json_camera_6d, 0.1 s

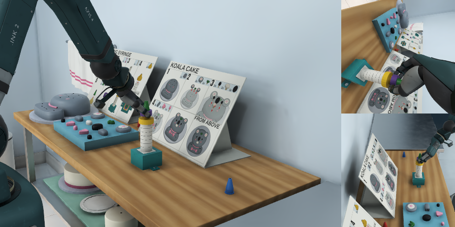R -79 -6 1209, 64 65 41, -33 -25 91, 29, tips 15 22 124, 21 66 126, 4 66 125. Base. Camera 1285, 1 -96 -27
{"arm": {"position": [-0.079, -0.006, 1.209], "rotation": [-0.698, 0.715, -0.051, -0.328, -0.255, 0.910], "gripper": 0.029, "thumb": [0.015, 0.022, 0.124], "index": [0.021, 0.066, 0.126], "middle": [0.004, 0.066, 0.125]}, "base": [0.000, 0.000, 0.000]}

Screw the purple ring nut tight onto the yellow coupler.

{"arm": {"position": [-0.078, -0.006, 1.209], "rotation": [-0.774, 0.632, -0.044, -0.265, -0.260, 0.929], "gripper": 0.014, "thumb": [0.016, 0.030, 0.123], "index": [0.021, 0.058, 0.124], "middle": [0.004, 0.063, 0.124]}, "base": [0.000, 0.000, 0.000]}
